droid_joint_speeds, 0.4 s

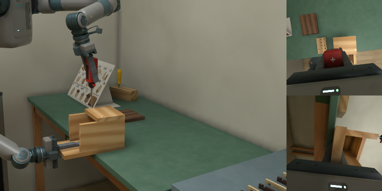R joints -19 14 -3 78 140 -46 134, 447 -197 9, 81 59 0, 0 0 100, 18. L joints 93 -4 -105 106 80 -89 150, 474 -95 294, 23 18 -96, 62 -78 0, 42. Torso joints 880. Base. Camera 813 -1563 599, -8 97 -25, 100 9 3

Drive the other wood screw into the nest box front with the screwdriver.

[0.00, 0.00, 0.00, 0.00, 0.00, 0.00, 0.00, 1.00, 0.00, 0.00, 0.00, 0.01, -0.01, 0.00, 0.00, 0.76, 0.000, 0.000, 0.000, 0.000]
